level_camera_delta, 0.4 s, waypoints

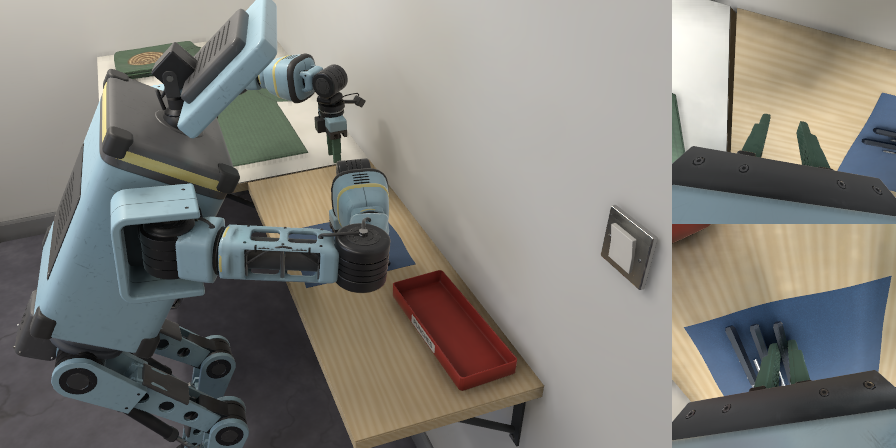R 6 916 1247, 0 100 0, -96 0 -27, 13. L -44 845 1610, 1 100 0, 29 -1 -96, 38. Base. Camera 936, -3 55 83, 100 5 0

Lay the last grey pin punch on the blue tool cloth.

R500504500501500500515 L500500500 B500499500
